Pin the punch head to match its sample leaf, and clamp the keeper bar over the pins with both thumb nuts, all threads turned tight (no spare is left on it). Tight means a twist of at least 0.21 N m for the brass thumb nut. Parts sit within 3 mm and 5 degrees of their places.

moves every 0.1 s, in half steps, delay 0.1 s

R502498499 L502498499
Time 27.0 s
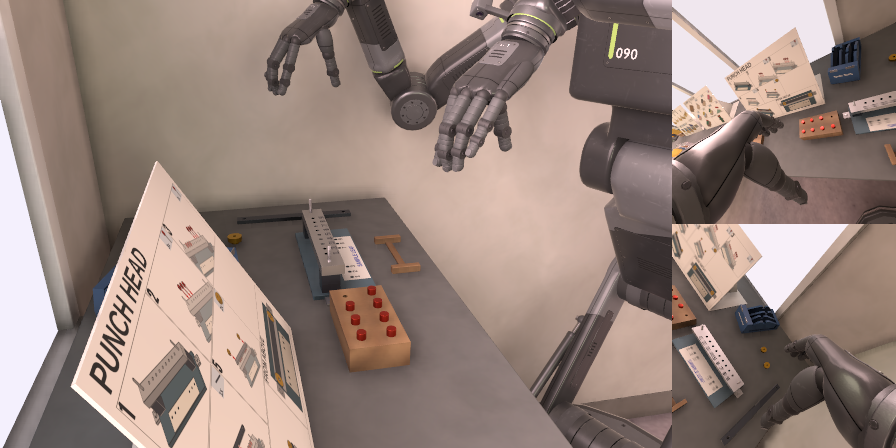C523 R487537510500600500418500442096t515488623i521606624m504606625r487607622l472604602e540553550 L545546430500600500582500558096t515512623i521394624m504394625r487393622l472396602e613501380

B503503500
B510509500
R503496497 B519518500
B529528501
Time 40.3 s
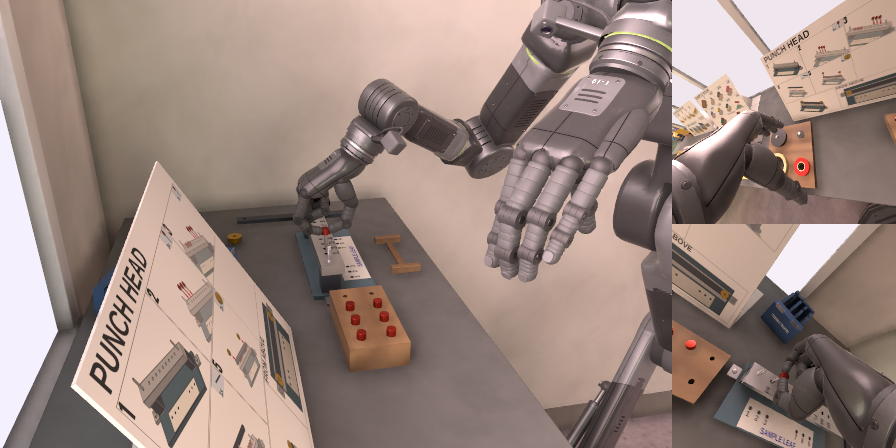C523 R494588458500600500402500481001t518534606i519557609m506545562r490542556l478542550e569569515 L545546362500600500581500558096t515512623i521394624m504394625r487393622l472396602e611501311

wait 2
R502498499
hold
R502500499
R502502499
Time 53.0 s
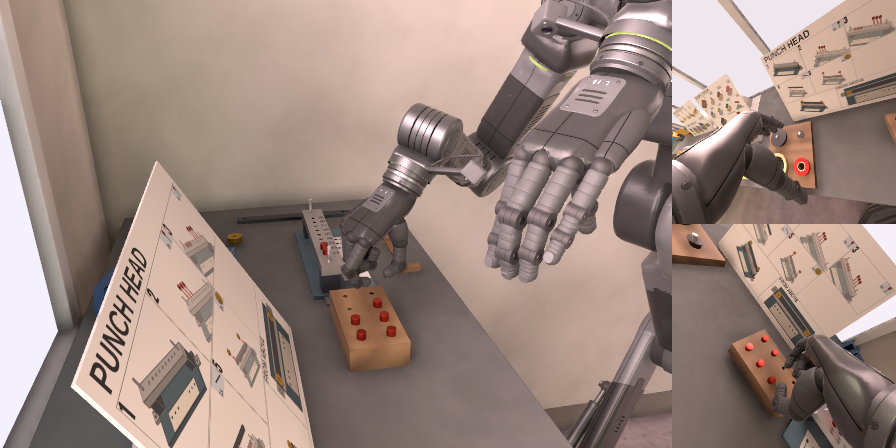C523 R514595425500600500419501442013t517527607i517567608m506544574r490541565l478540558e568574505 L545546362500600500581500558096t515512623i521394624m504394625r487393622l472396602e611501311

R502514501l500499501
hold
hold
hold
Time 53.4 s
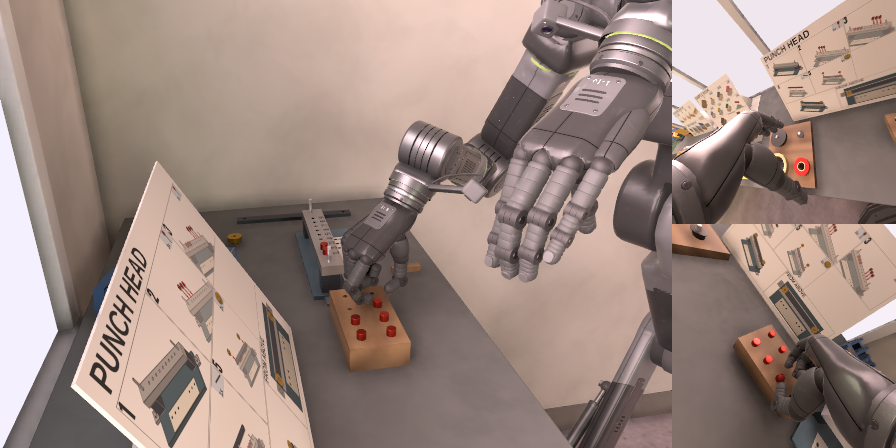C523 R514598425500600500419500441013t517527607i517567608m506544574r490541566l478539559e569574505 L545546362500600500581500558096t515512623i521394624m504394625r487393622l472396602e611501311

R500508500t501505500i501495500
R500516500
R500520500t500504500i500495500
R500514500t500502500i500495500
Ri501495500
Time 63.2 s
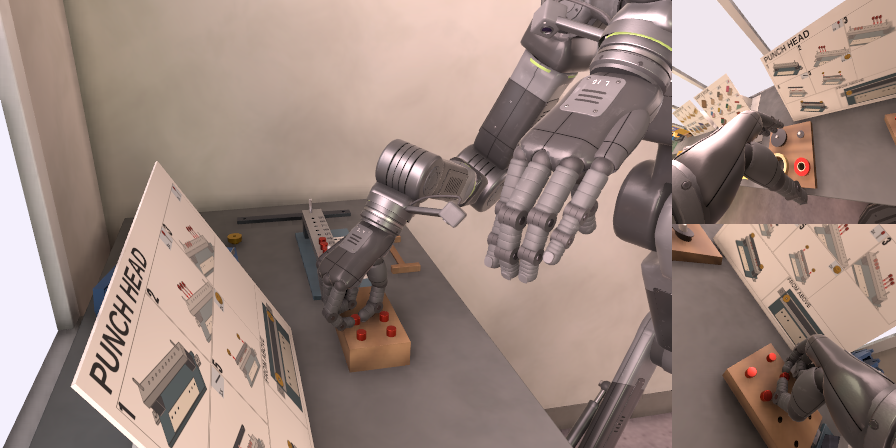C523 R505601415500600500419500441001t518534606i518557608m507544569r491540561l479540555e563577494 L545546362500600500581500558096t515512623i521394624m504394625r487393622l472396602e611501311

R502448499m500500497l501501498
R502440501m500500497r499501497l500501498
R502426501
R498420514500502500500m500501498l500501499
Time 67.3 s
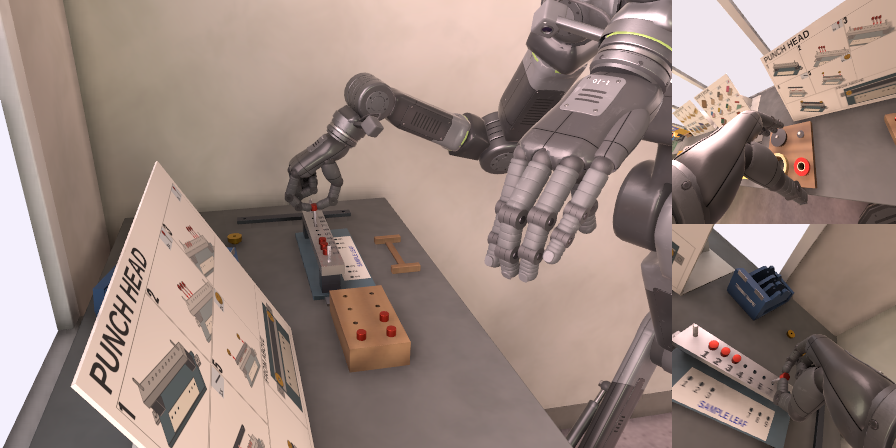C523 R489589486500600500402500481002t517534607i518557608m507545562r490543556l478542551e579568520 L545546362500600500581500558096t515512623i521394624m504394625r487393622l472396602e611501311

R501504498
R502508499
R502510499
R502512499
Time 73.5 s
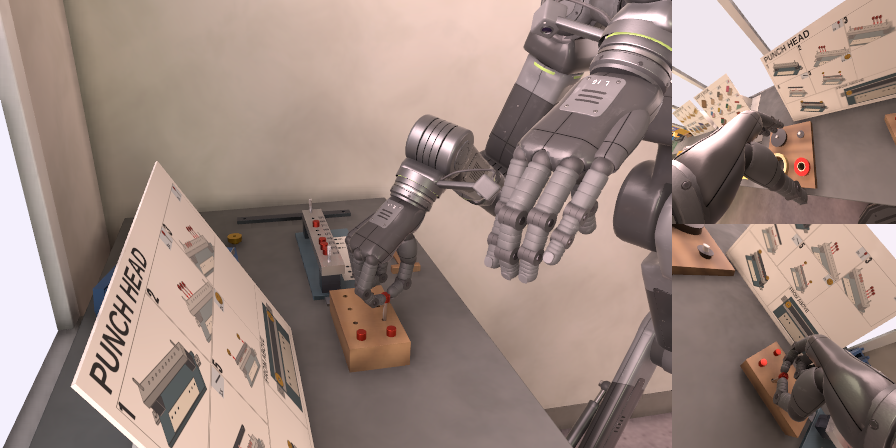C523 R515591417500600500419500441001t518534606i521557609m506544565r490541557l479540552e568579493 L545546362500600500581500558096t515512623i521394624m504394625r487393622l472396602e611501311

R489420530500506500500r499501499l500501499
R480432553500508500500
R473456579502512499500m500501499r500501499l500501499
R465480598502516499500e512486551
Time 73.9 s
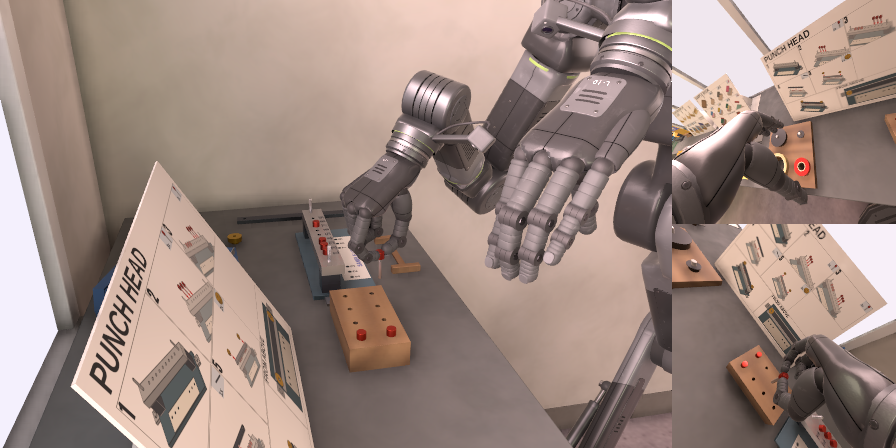C523 R512579425500600500416499445001t518534606i521557609m506544563r490542556l478541551e563576494 L545546362500600500581500558096t515512623i521394624m504394625r487393622l472396602e611501311

R461494612501520498500e528486562
R458498615500520500500
R459498617500520500500
R458498617502520501500
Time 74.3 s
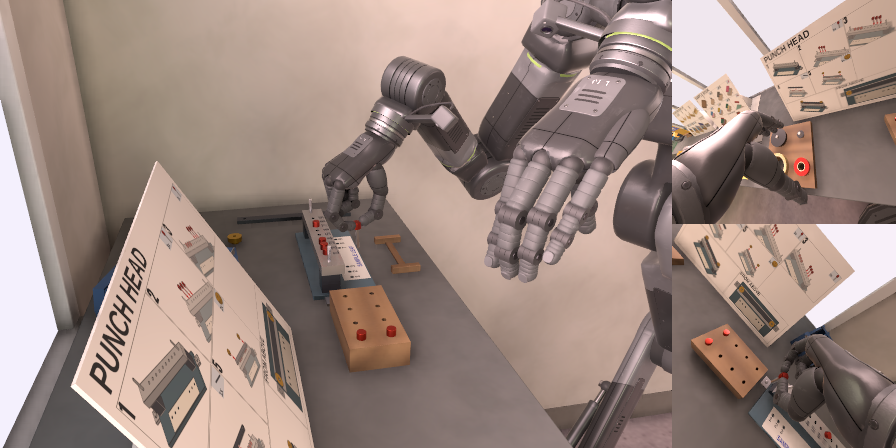C523 R504578446501600500410500456002t518534606i521557609m506545563r490542556l478542551e568574506 L545546362500600500581500558096t515512623i521394624m504394625r487393622l472396602e611501311

R457498619502520501500
R458498617502520501500
R457498619501520502500
R458498615501520502500
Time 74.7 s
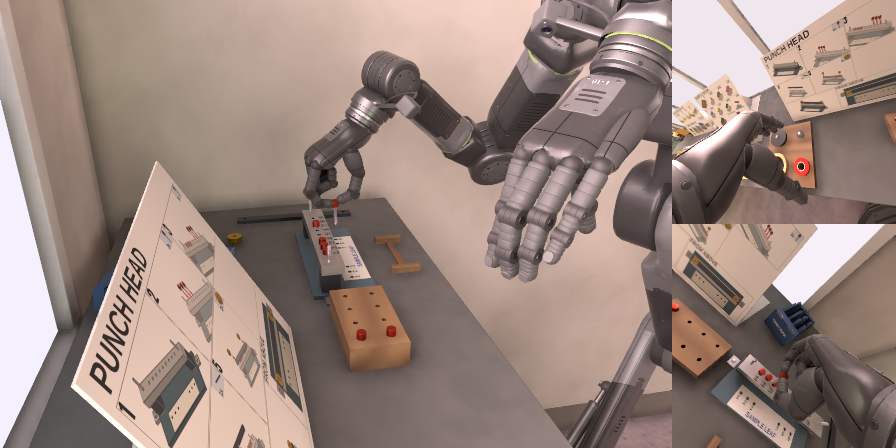C523 R496578469500600500405500468002t518534606i521557609m506545563r490542556l478542551e573570515 L545546362500600500581500558096t515512623i521394624m504394625r487393622l472396602e611501311

R462498608500520500500
R466502594500518500500t503509495r499501500
R474518574502514501500
R481536551502508501500
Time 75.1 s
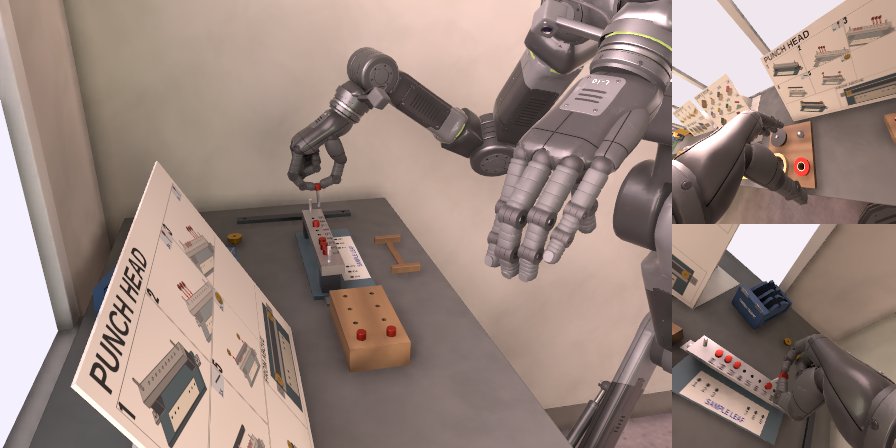C523 R489579487500600499402500479002t519534606i520556609m506545563r490543556l478542551e576568518 L545546362500600500581500558096t515512623i521394624m504394625r487393622l472396602e611501311

R492548527502504501500
R497546510
R502530499
R501512498
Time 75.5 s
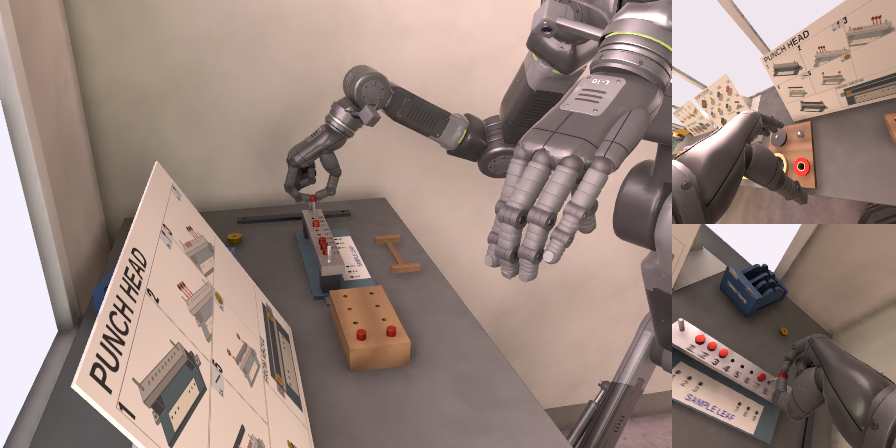C523 R488588491500600500402500481002t520534606i520556609m506545563r490543556l478542551e580570517 L545546362500600500581500558096t515512623i521394624m504394625r487393622l472396602e612501311

hold
hold
hold
hold
hold
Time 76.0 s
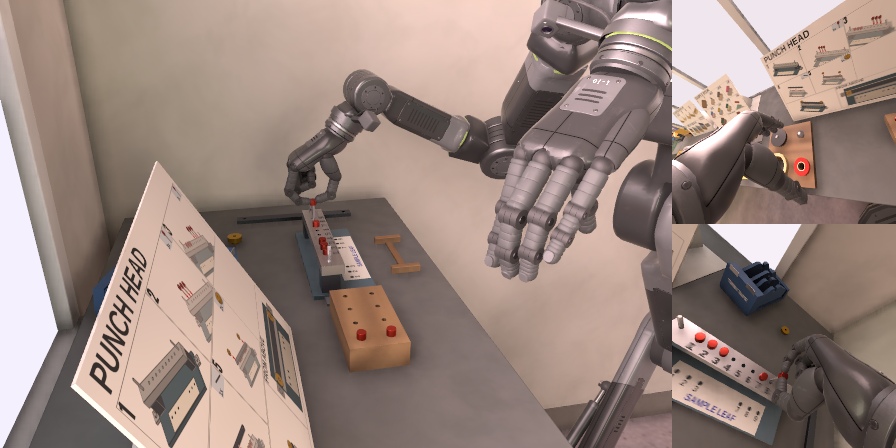C523 R488588491500600500402500481001t520534606i521556608m506545563r490543556l478542551e580570517 L545546362500600500581500558096t515512623i521394624m504394625r487393622l472396602e611501311

R501496496
hold
R501498496
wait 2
R501498502
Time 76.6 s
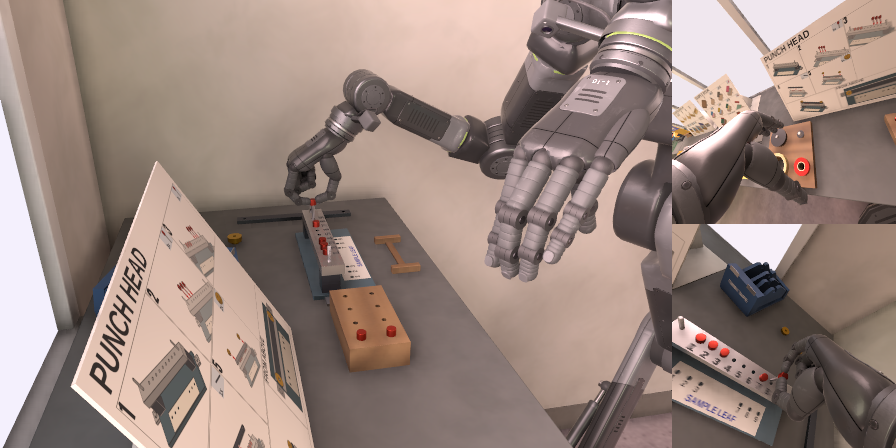C523 R488588490500600500402500481001t520534606i521556608m506545563r490543556l478542551e580570517 L545546362500600500581500558096t515512623i521394624m504394625r487393622l472396602e611501311

R500498506
R500498506
hold
Rt501509496i500490493
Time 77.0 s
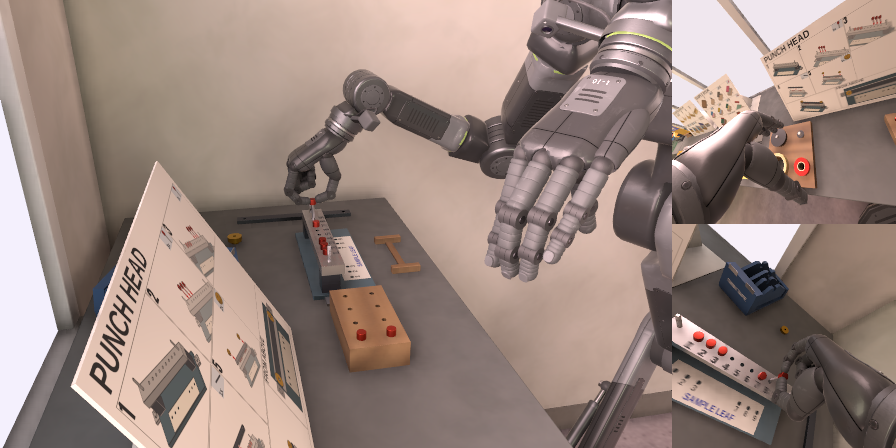C523 R488588491500600500402500481001t520534606i521556608m506545563r490543556l478542551e580570518 L545546362500600500581500558096t515512623i521394624m504394625r487393622l472396602e611501311

hold
hold
hold
R502502499
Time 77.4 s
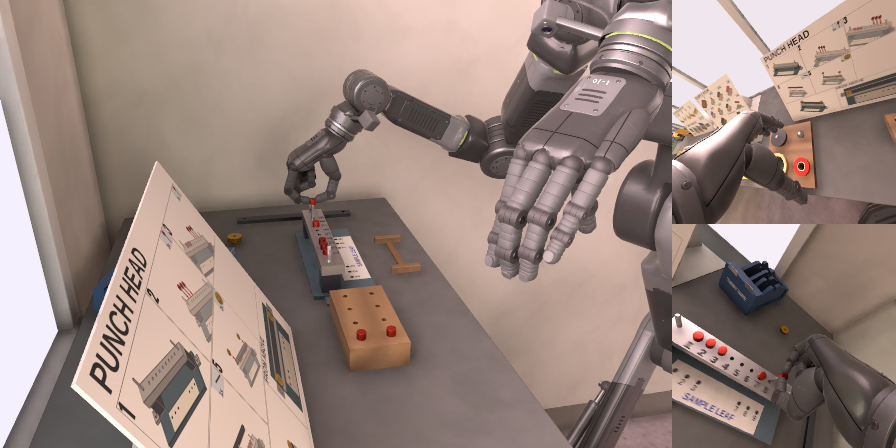C523 R488588491500600500402500481002t520533607i519556608m506545563r490543556l478542551e580570518 L545546362500600500581500558096t515512623i521394624m504394625r487393622l472396602e611501311

hold
R502504499
R500502500
R500504500
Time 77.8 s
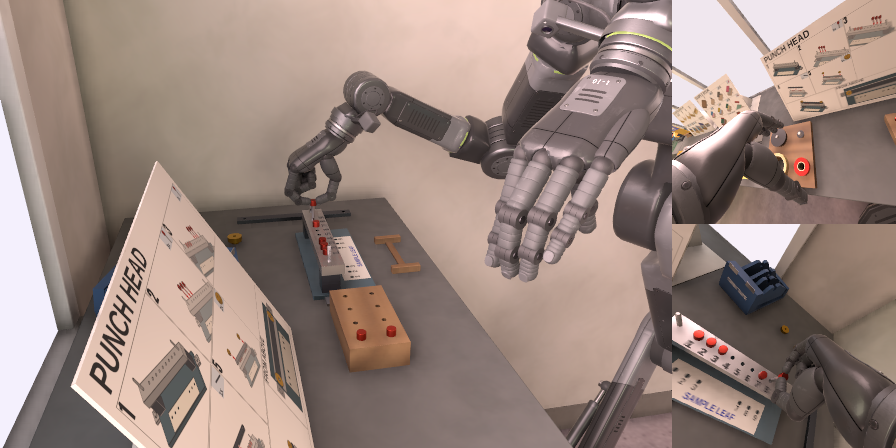C523 R488589492500600500402500481001t520534607i519556608m506545563r490543556l478542551e580570517 L545546362500600500581500558096t515512623i521394624m504394625r487393622l472396602e611501311

R500504500
R501506498
R501498498
hold
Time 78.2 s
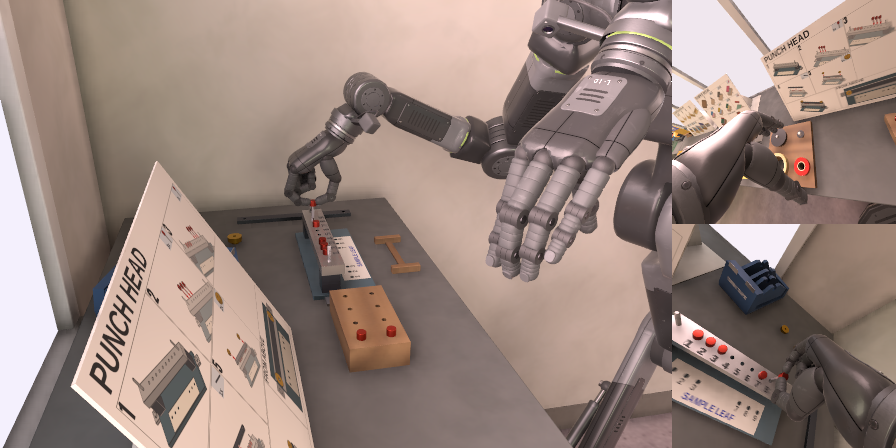C523 R488589492500600500402500481002t520533607i519556607m506545563r490543556l478542551e580570517 L545546362500600500581500558096t515512623i521394624m504394625r487393622l472396602e611501311

hold
hold
Rt499509496
hold
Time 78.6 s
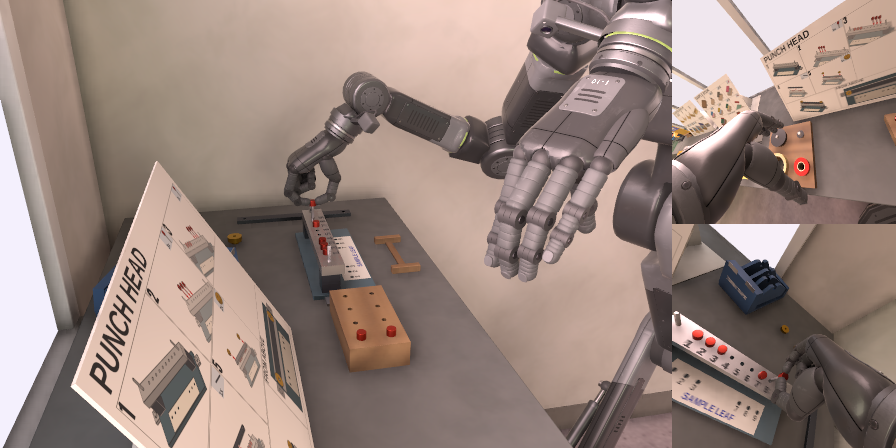C523 R488589492500600500402500481002t520533607i519556607m506545563r490543556l478542551e580570517 L545546362500600500581500558096t515512623i521394624m504394625r487393622l472396602e611501311

R501496498
R501492498
R501490498
hold
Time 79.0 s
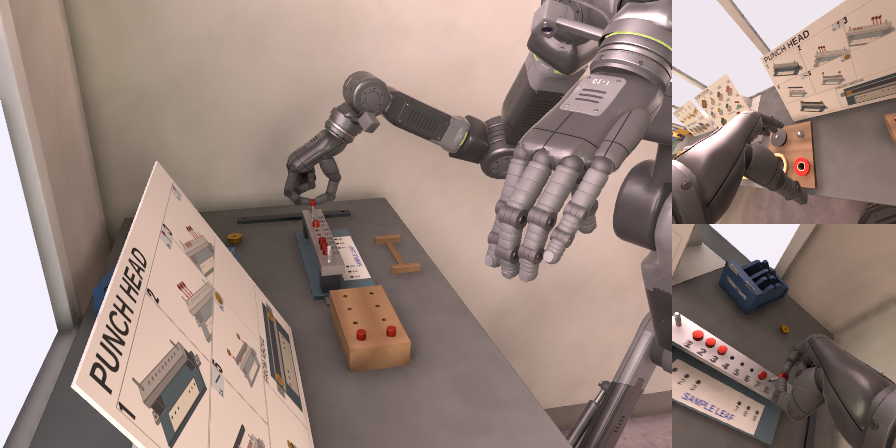C523 R488588492500600500402500481002t519533607i519556608m506545563r490543556l478542551e580570518 L545546362500600500581500558096t515512623i521394624m504394625r487393622l472396602e611501311

hold
hold
R506498495
R506498493
R506498493
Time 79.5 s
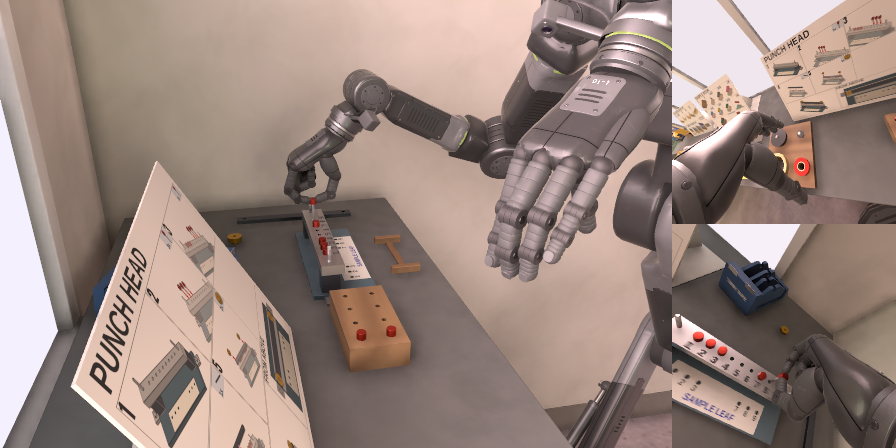C523 R488588491500600500402500481002t519533607i519556608m506545563r490543556l478542551e580570517 L545546362500600500581500558096t515512623i521394624m504394625r487393622l472396602e611501311

hold
hold
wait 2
R500500500
R500502500
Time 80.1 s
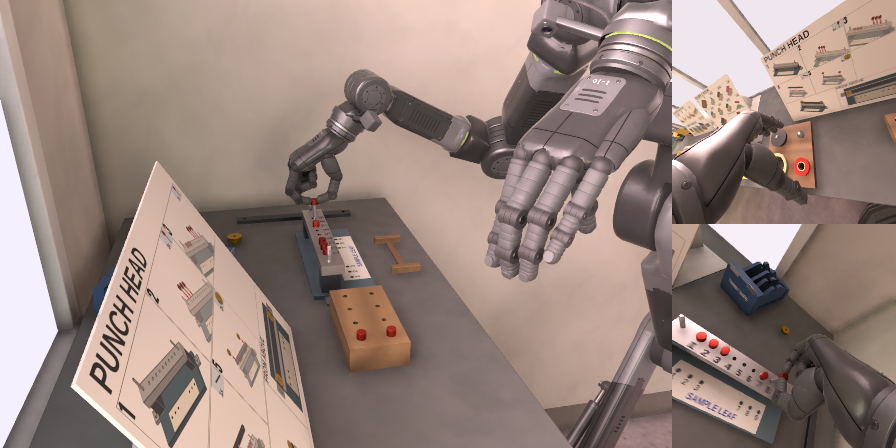C523 R488588491500600500402500481002t519533607i519556608m506545563r490543556l478542551e580570517 L545546362500600500581500558096t515512623i521394624m504394625r487393622l472396602e611501311

R500504500
R500504500
R500504500
R501504498
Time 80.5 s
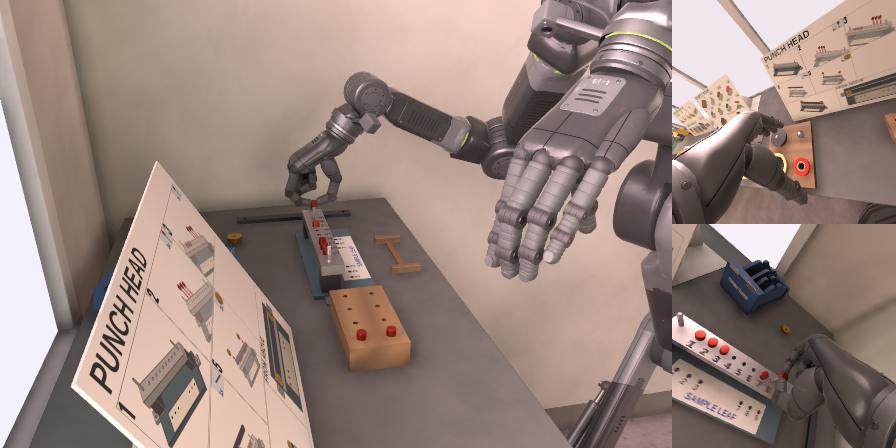C523 R488589491500600500402500481002t519533607i519556608m506545563r490543556l478542551e581570517 L545546362500600500581500558096t515512623i521394624m504394625r487393622l472396602e611501311

R501504498
R502506499
R502508499
R502510499t499510495
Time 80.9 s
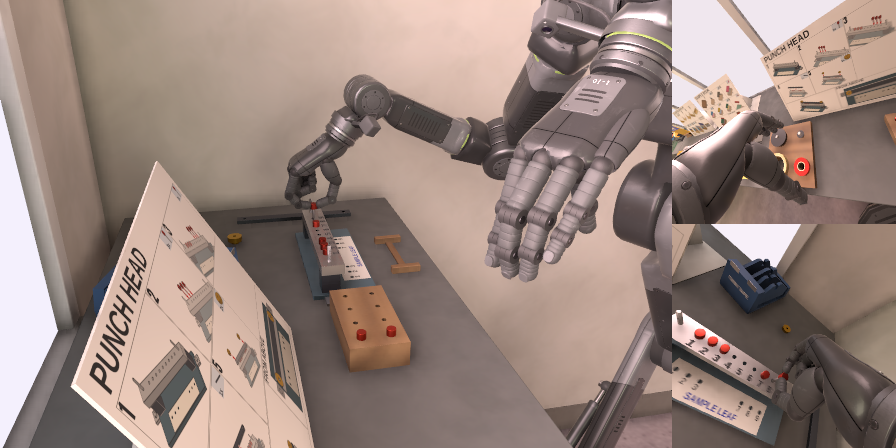C523 R488591491500600500402500481002t519533607i519556608m506545563r490543556l478542551e581570517 L545546362500600500581500558096t515512623i521394624m504394625r487393622l472396602e611501311

R501510498
R501512498
R502512499
R502512499
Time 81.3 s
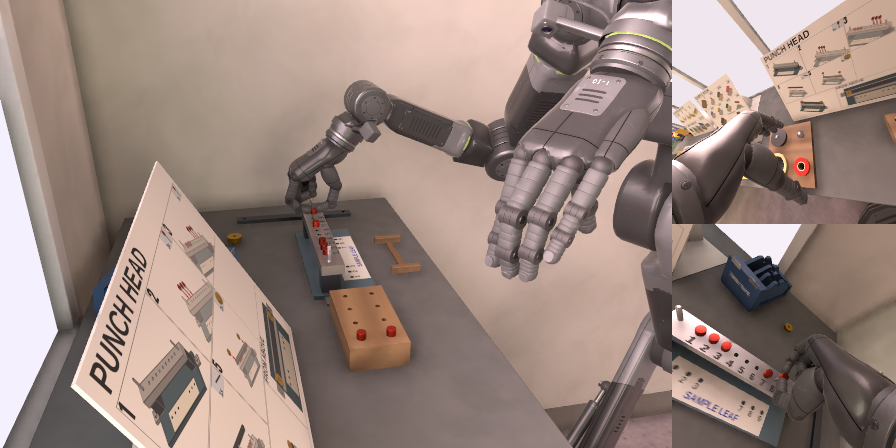C523 R488593491500600500402500481002t518533607i519556608m506545563r490543556l478542551e582571516 L545546362500600500581500558096t515512623i521394624m504394625r487393622l472396602e611501311

R502510499
R502510499
R502510499
R502512499
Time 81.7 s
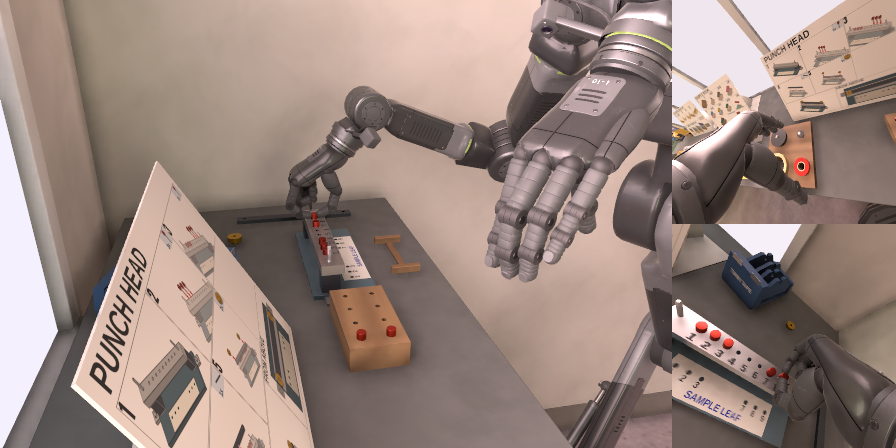C523 R488596491500600500402500481002t518533607i519556608m506545563r490543556l478542551e583571516 L545546362500600500581500558096t515512623i521394624m504394625r487393622l472396602e611501311

R502510499
hold
hold
Rt500509496
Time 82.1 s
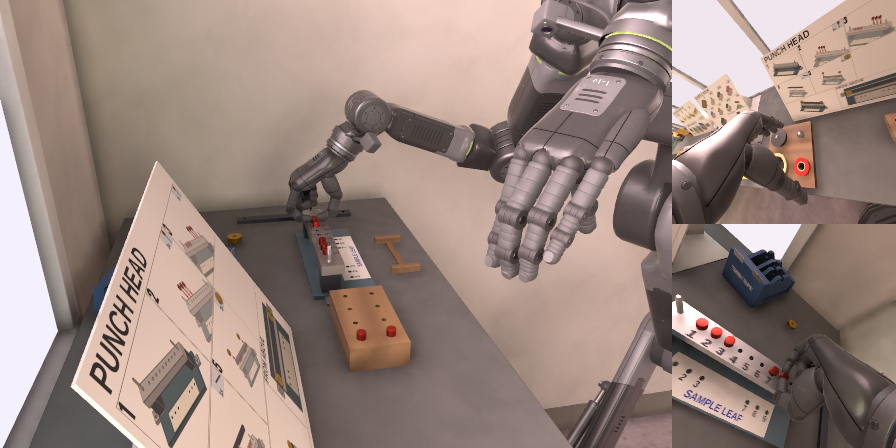C523 R488597491500600500402500481002t518533607i519556608m506545563r490543556l478542551e584571515 L545546362500600500581500558096t515512623i521394624m504394625r487393622l472396602e611501311

R502498499t500504498i501495497
R501492498t500499500i500499500
R501474496i500501500
R503452490t500498500i500502500
R511442470500496500500t500498500i500502499
